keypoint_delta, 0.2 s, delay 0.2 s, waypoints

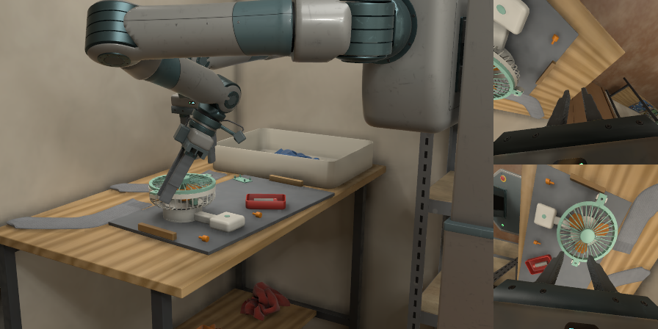R -124 405 1659, 3 100 9, -90 -1 43, 58. L -183 427 1386, -49 86 -12, 23 -1 -97, 29. Base. Camera 569, 0 25 97, 100 0 0

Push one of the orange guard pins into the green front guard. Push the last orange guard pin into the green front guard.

R593531472486482614481483531 L511505500488497508495497509 B500500500
